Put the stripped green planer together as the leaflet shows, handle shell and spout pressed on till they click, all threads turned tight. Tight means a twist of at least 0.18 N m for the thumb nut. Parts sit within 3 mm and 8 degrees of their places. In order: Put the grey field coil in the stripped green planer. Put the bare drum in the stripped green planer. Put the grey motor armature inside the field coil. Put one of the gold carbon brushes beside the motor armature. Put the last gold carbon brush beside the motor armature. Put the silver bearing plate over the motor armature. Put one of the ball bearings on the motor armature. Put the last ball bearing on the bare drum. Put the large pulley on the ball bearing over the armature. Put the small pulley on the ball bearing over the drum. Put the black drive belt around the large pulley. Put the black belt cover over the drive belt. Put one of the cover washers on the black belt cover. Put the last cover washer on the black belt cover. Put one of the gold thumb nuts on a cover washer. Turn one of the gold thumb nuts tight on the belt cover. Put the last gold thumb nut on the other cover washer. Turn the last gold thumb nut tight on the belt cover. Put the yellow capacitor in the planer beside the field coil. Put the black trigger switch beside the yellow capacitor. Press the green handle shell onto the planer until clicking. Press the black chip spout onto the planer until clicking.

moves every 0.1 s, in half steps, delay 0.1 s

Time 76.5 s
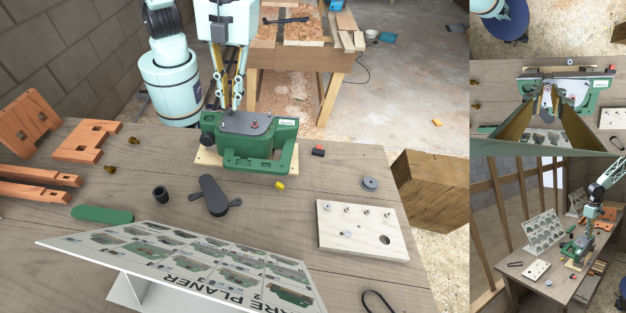C551 R495596380497600493595500468019e450439466

R500526500
R500524500
R500518500
R500510500
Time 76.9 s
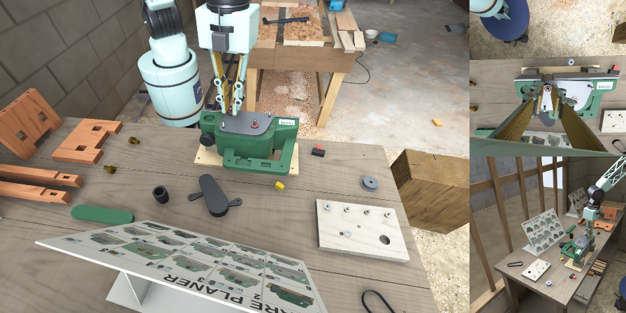C551 R495601380497600493595500468019e451441463

hold
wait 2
R500500500500500500511
hold
hold
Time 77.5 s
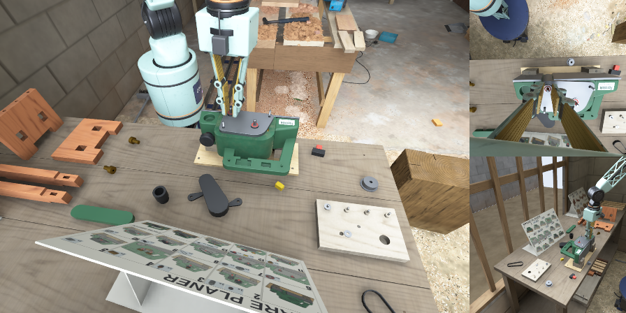C551 R495602380498600493595500468019e451441463

hold
R500498500500500500528
R500484500
R502466499
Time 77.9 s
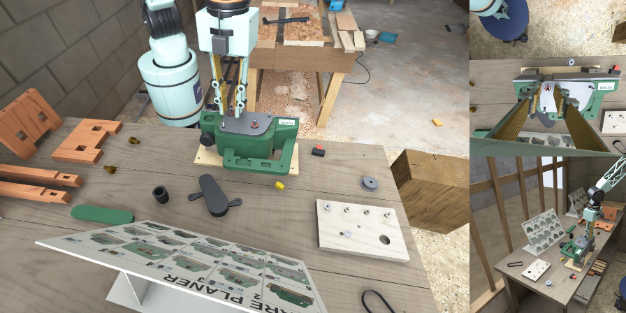C551 R495601380497600493595500468047e451441464

R513442494
R529434487502498499500
R559450476
R585478463502496499500
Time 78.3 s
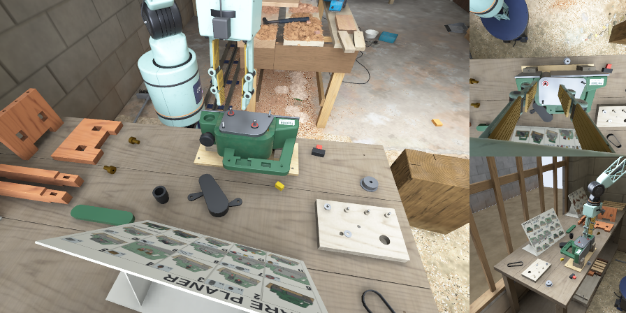C551 R498591379498600493595500468059e450439467

R602502456502496501500
R605512455502496499500
R607516455501496498500
R604516456501496498500
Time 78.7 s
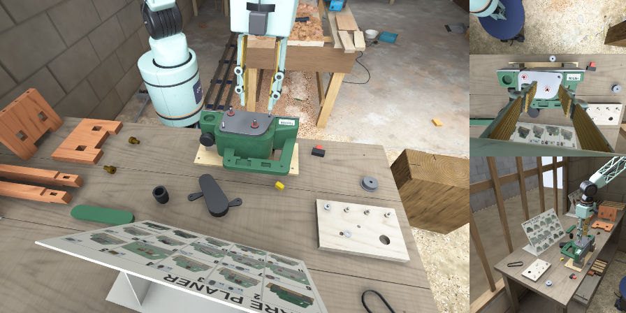C551 R519589370497600495596502471059e464447456

R605516455501496496500
R604518456501494496500
R604516456
R605518455499494496500
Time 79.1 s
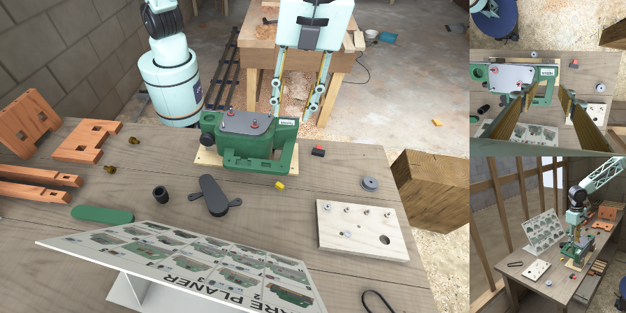C551 R540592361497600497597502474059e478458446

R604518456499494496500
R605518455501494496500
R605518455
R603518454499496496500
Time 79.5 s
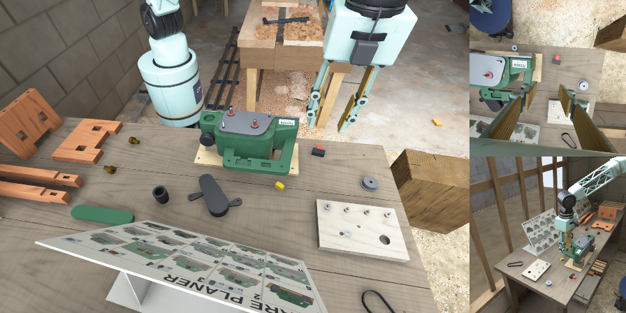C551 R561595352497600499597502478059e492472436

R604524456498494494500
R600534457
R594552459499496496500
R587568463501496496500
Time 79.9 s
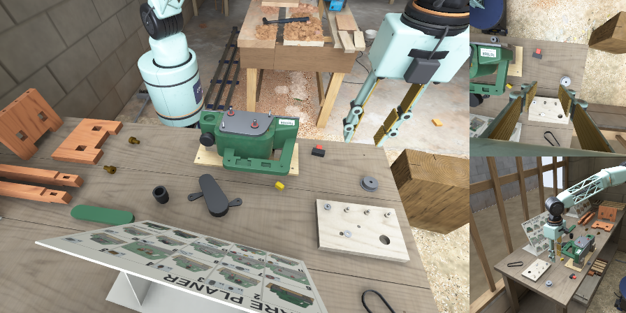C551 R581599343498600499598502480059e506490427

R570586470501496496500
R549596477498496494500
R533594486
R518584490
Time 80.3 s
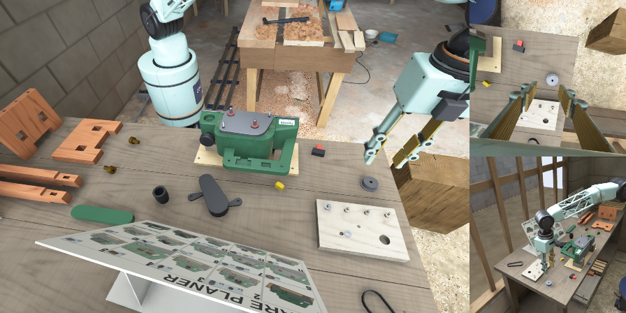C551 R593614338498600501599502483059e514505421

R507564496499498496500
R502544499
R500522500
R500508500
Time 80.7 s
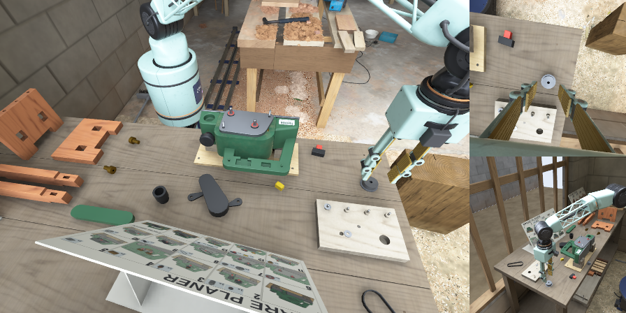C551 R596628337499600501599501484059e517511418

hold
hold
R501510504
R502522508
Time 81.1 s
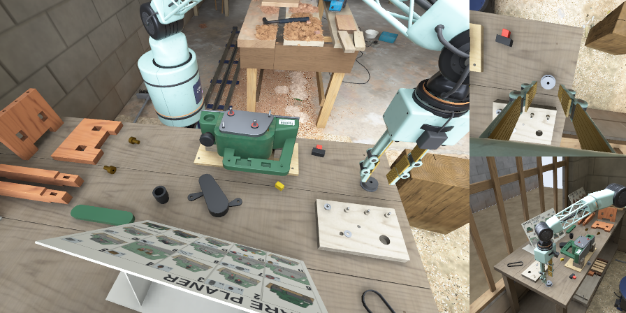C551 R596629337500600500599500484059e517511418

R503538510
R502542508
R501538504
R501526502
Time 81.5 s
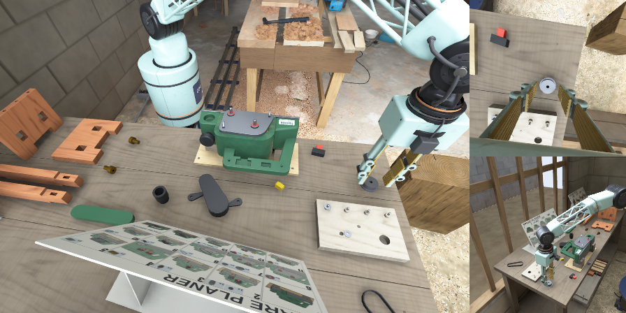C551 R596636339500600501599500484059e518513418

R500512500
hold
hold
hold
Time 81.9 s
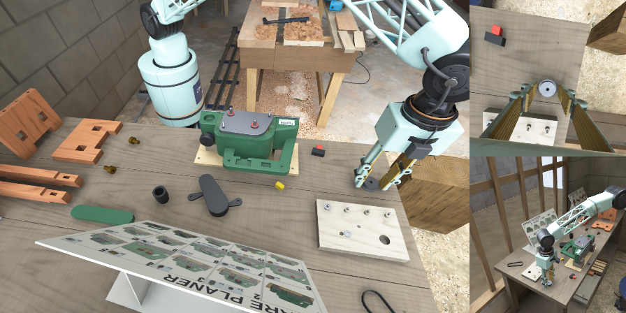C551 R596638339500600500599500484059e518513418

R500500500498500501460
R500500500498500501460
R501500502500500500460
R500500500500500500460
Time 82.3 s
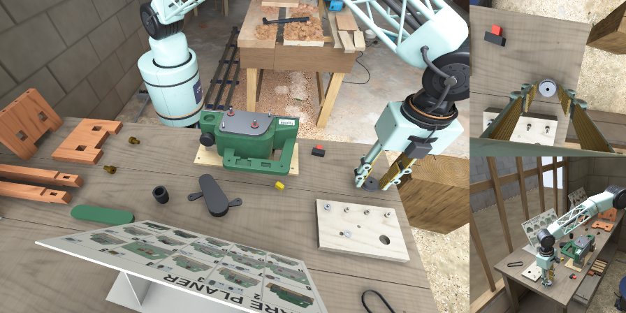C551 R596638339500600500599500484052e518513418

R500500500500500500460
R500500500500500500490
R500490500500500500490
R500472500500500500490
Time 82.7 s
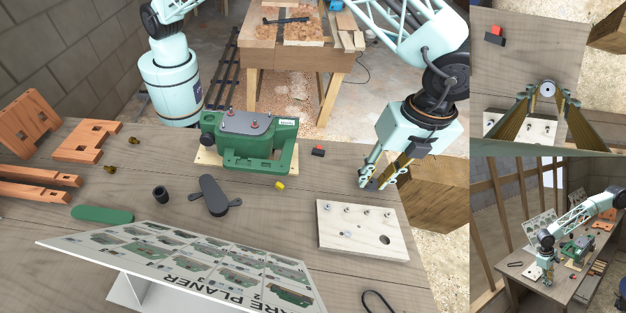C551 R596638339500600500599500484038e518513418

R490448503
R475428508500502500500
R448422516500504500500
R422430524502506499500
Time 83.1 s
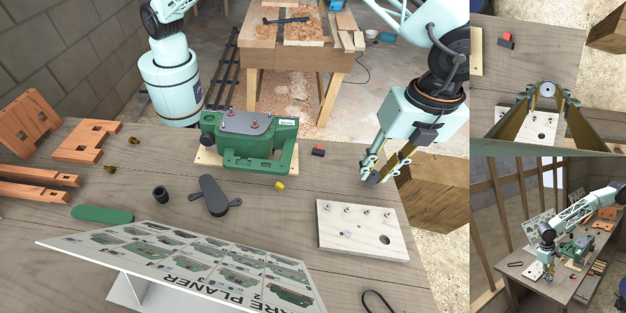C551 R593627340500600499599499483038e516507420

R403440532502506501500
R397444532503506503500
R397444534503506503500
R397446532504506505500
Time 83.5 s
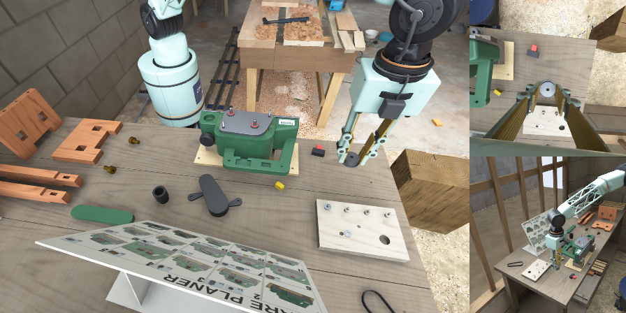C551 R571614347502600498598498479038e498481429

R397444534504506505500
R399446533504506505500
R397446532504508505500
R397446532505508503500
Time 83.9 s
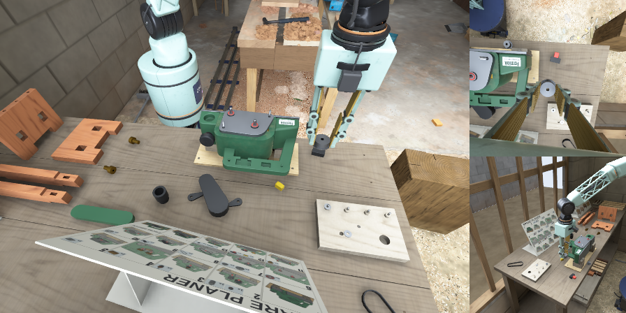C551 R550603354502600498597498474038e483465438

R397446532503506503500
R397446532503506503500
R397446534504506505500
R395446534504506505500
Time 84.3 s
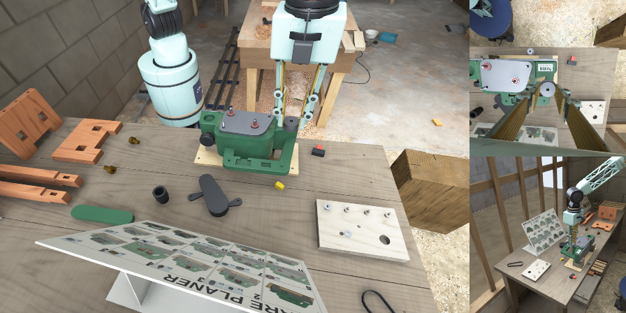C551 R532593360502600498595497470038e472456445

R404464529504504505500
R420494525504504505500
R446524515
R473534506
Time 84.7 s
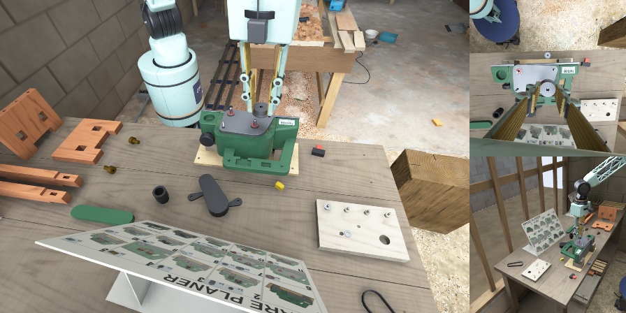C551 R514589365502600499595498467038e459447454

R494530500
hold
hold
hold
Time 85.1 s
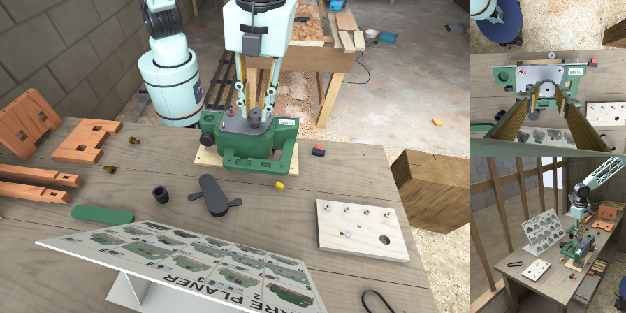C551 R512593366500600500595500467038e459448452

hold
R498506501
R500510500
R500514500
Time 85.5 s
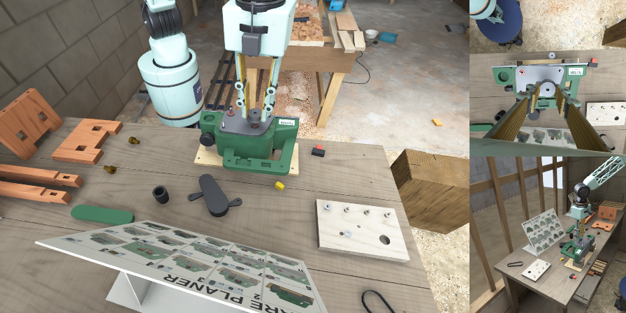C551 R512594366500600500595500467038e459448452

R500514500
R500518500
R500520500
R500520500
